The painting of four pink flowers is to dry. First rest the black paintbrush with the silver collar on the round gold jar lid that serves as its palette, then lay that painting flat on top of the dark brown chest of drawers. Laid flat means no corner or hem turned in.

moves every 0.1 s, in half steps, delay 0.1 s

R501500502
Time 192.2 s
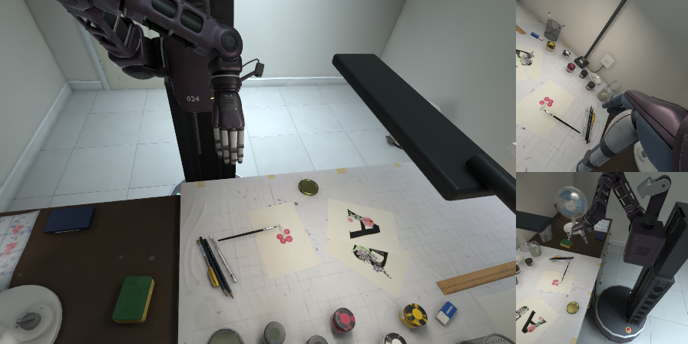C548 R495595356500600500519500402081t513490603i518589604m503590605r489590602l476588586e428524372

Rm500499500
Ri498500500m500484499r500491501l500498501
Ri496500500m500463488r500464495l502480506
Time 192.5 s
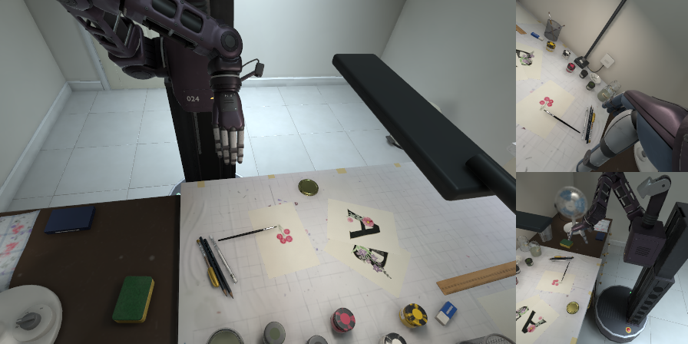C548 R495595356500600500519500402081t513490603i517589604m503585605r489588603l476587586e428524372

Ri496500500m501453468r502447473l505455497
Ri497500500m502465463r502458456l506449473
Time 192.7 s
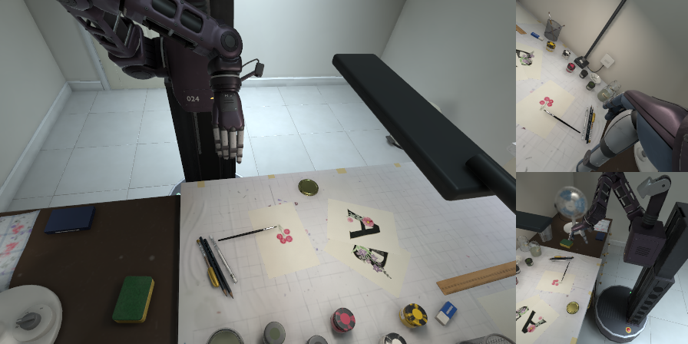C548 R495595356500600500519500402068t513490603i514589604m504551592r489552595l478564591e428524372

Rm501485474r502481463l503469461
Rl502491469
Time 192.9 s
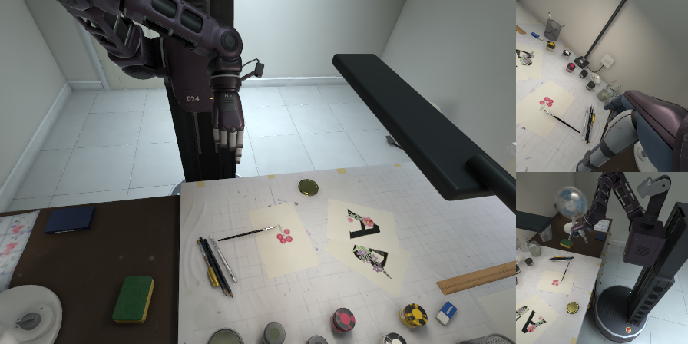C548 R495595356500600500519500402061t513490603i513589604m505537569r491533563l482532564e428524372

Rm500499495l500500489
Rt500501500i500499500m500500496r500501496l501500495
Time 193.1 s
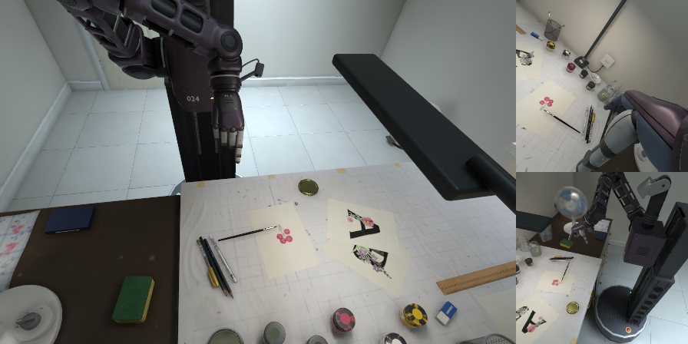C548 R495595356500600500519500402061t513489603i513589604m505536566r491533559l482533553e428524372

R503510498501500497500t500508501i500491500
R508526490501498494500t500512496i500486493
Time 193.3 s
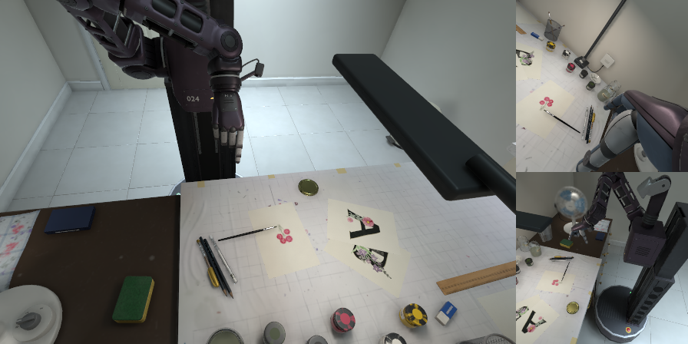C548 R495596356501600500519500402056t513492604i513585604m505536563r491534556l482533550e428524372

R514552481502498492500t500514490i500485487
R520576473503496486500t500512487i500489488
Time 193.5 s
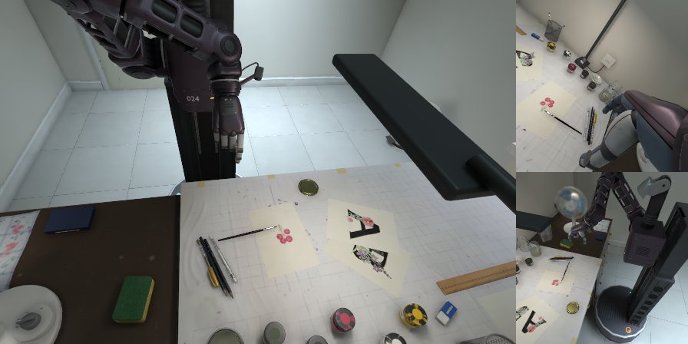C548 R496600354503600501520500402040t513502600i513573598m505536563r491534555l482533550e428527369

R523596466504496483500t500511490i500490494
R524604463504494481500t501511495i501490498e506588432
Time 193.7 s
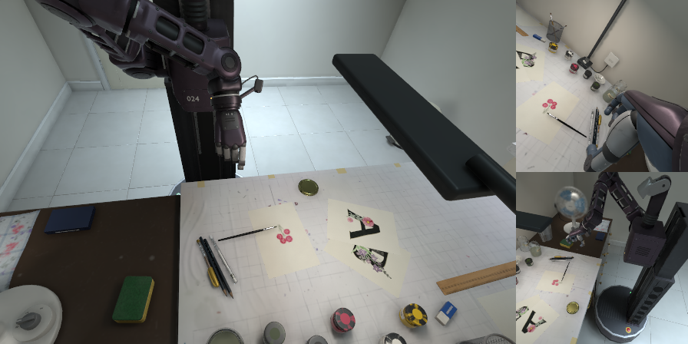C548 R497606352507600502520500402032t513508594i513568592m505536563r491534555l482533550e429529367

R526608462506494480500t501510498i502488500e497612426
R527608461505494478500t501509500i500499500e486634426
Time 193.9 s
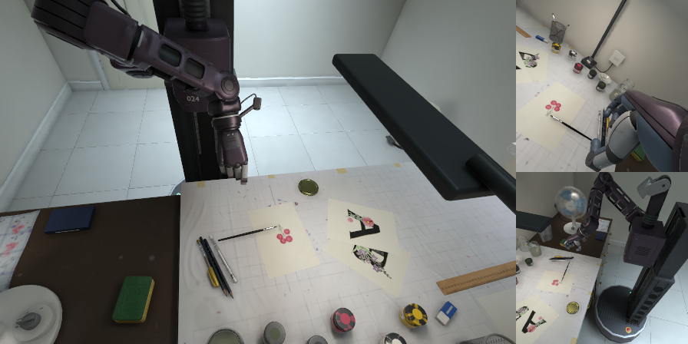C548 R500616349513599504523501403022t514515591i514562591m505536563r491534555l482533550e430537361

R526610459505496478500t500504499i501497499m500500499r500500499e485634440
R524610460503496479500t500499500i500496500m501500500r500499500
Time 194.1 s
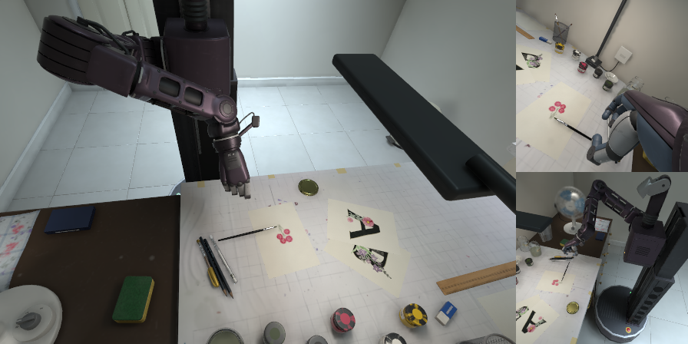C548 R503629344521598507525501403015t514520591i514559591m505536562r492534555l482533550e429555351

R524606463503496479500t500502500i500497499
R524598463504494481500t500506498i501491497m500500498r500500499l500501499
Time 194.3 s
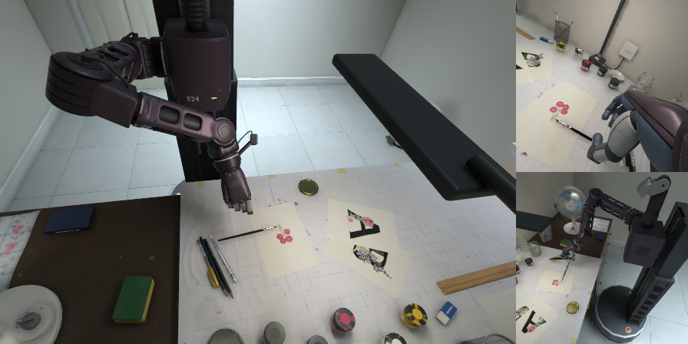C548 R505637341526596508526501403015t514519590i514556591m505536562r492534555l482533550e428560350

R519582471504496483500t500503500i500499500m499500500r500501500l500500501
R514560477501496487500t500501500i500500501l500500501
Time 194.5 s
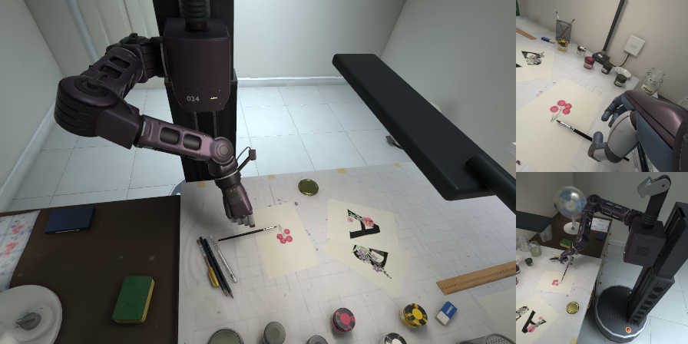C548 R507646338531594510528501404009t514523590i515552590m505536561r492534555l482533549e428570347

R509536487t501506499i501495499m500500499r500500499l500500499
Rt501500500i500501500m500500501r500499500l501500500
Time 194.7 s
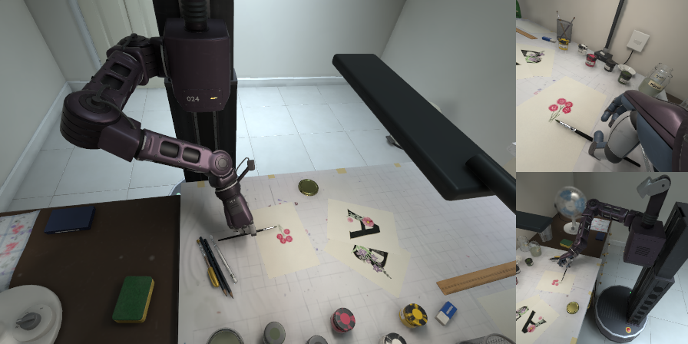C548 R509651336535593511529500404009t514524590i515554591m505536562r492534555l482533550e427577347

R503504501t500500501i499502501l500500501
Rt500498501r500500501l500500501
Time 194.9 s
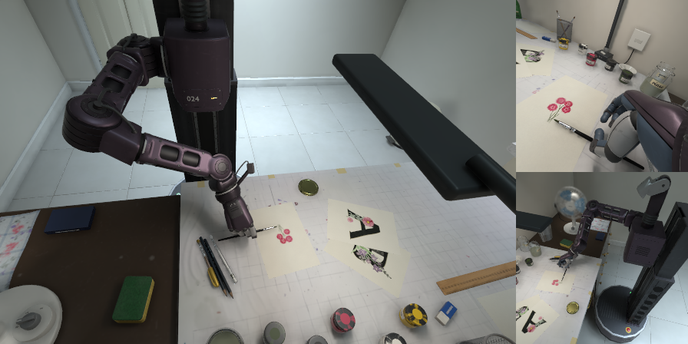C548 R509652335535593511529500404006t515526590i515552590m505536562r492533555l482533550e427579347

hold
hold
hold
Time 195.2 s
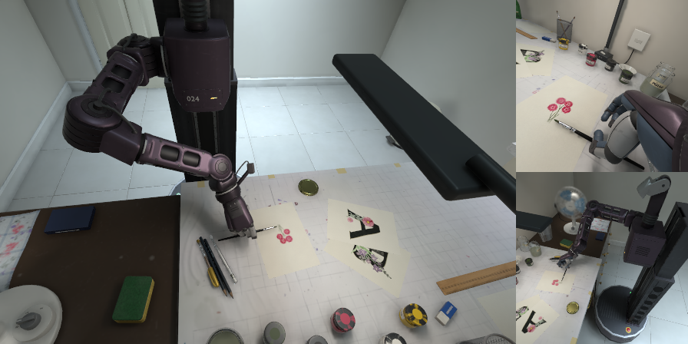C548 R509652335535593511529500404009t515525590i514555592m505536563r492534556l482533550e427580347

R501498502
R504498502
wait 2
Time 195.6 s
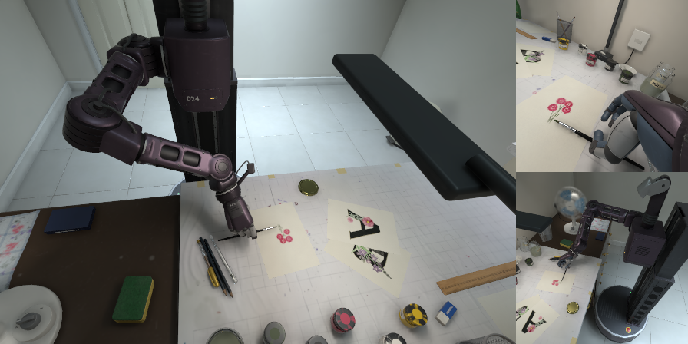C548 R509652335535593511529500404009t515525590i514555592m505536563r492534556l482533550e427579347

R501498502
hold
R499502503
R500518504
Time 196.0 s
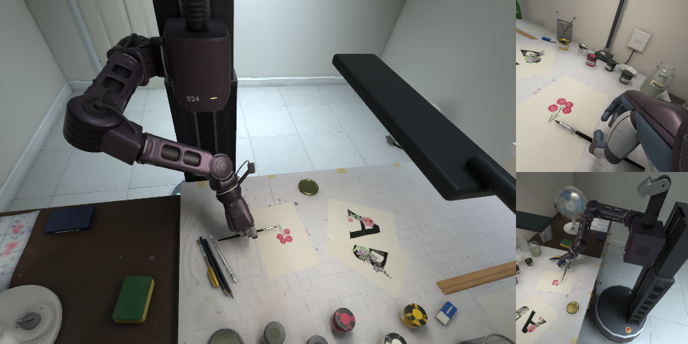C548 R509652335535593511529500404009t515525590i514555592m505536563r492534556l482533550e428579347

R500536504
R502546503
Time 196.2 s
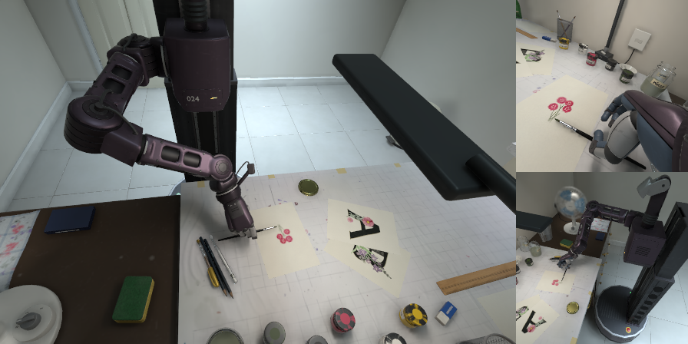C548 R509655336535593511529500404009t515525590i514555592m505536563r492534556l482533550e428582347

R502544503
R502538503e499544503
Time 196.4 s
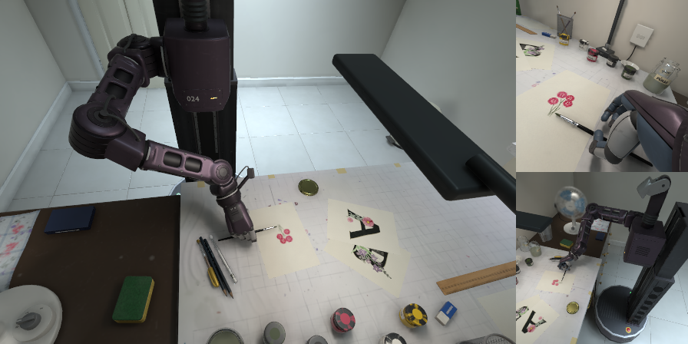C548 R509659336535593511529500404009t515525590i514555592m505536563r492534556l482533550e428586347

R501528502e492538503
R501514502
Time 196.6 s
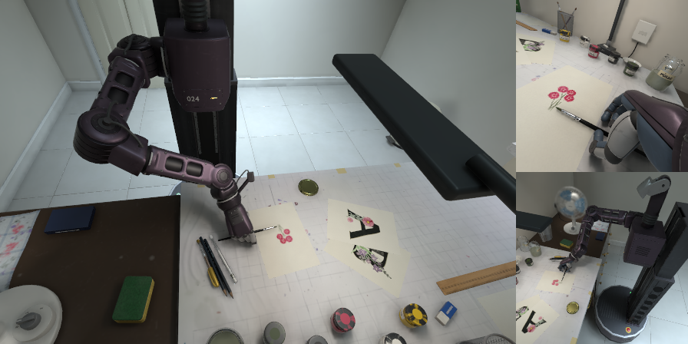C548 R509663336535593511529500404009t515525590i514555592m505536563r492534556l482533550e428590347

hold
hold
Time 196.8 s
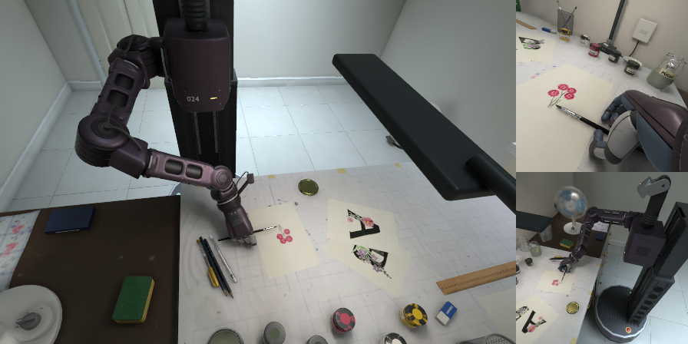C548 R509663336535593511529500404008t515525590i515554591m505536563r492534556l482533550e428590347

Rt500505500i501495500
hold
hold
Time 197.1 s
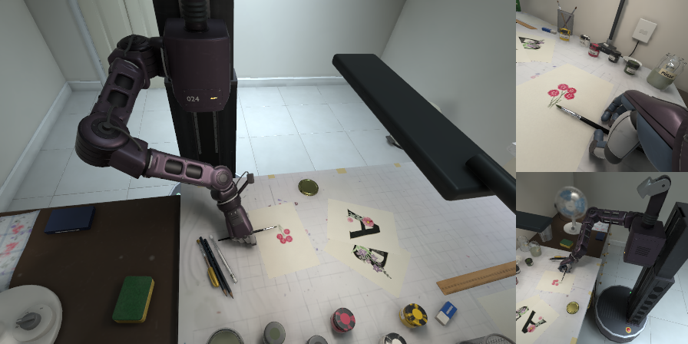C548 R509663336535593511529500404007t515526590i515554591m505536563r492534556l482533550e428590347

Ri500495500
Ri500495500
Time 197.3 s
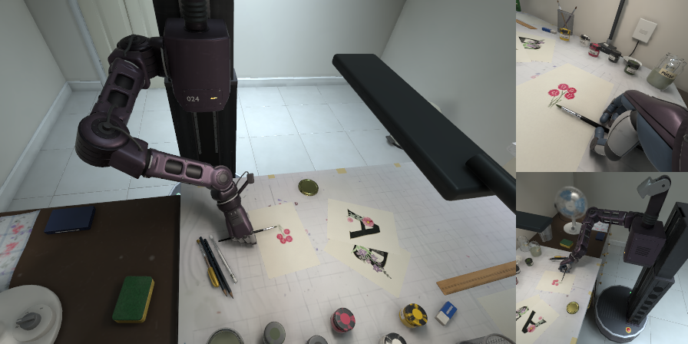C548 R509663336535593511529500404002t515529590i515550591m505536563r492534556l482533550e428590347

Rt499502500i500495500
Rt500503500i501495500
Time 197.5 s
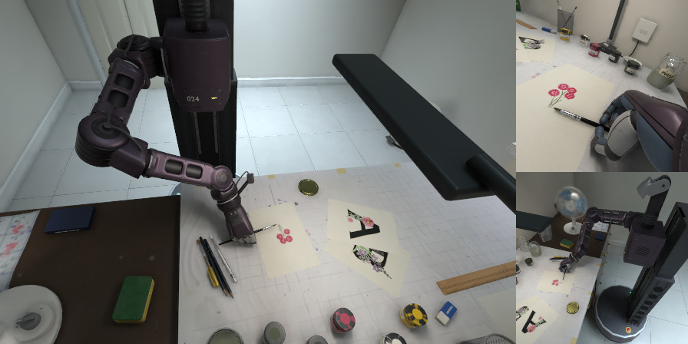C548 R509663336535593511529500404000t515530590i515547592m505536563r492534556l482533550e428590347

Ri500498500
Rt500501499i500498499m500500499
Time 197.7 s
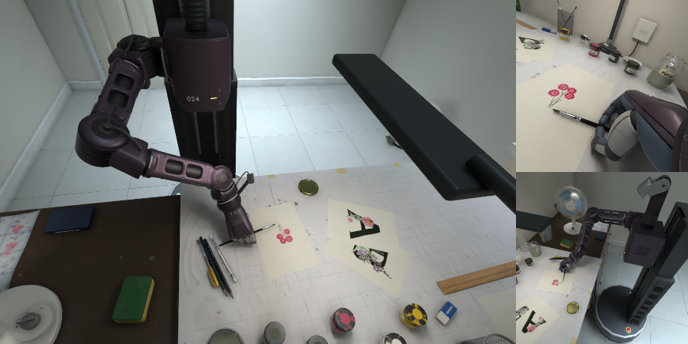C548 R509663336535593511529500404000t515530590i516546592m505536562r492534556l482533550e428590347

Rt500503498i500496497m500500498r500500498l500500498
Rt500504498i501496497m500500497l501500498
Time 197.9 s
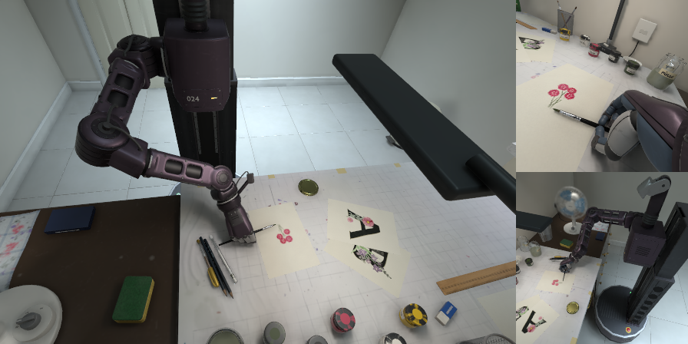C548 R509663336535593511529500404000t515530590i516545592m505536562r492534556l482533550e428590347

R500494500t500505498i501495498r500500497l501500498
R500486500t500504499i501496499m500500497l501500498
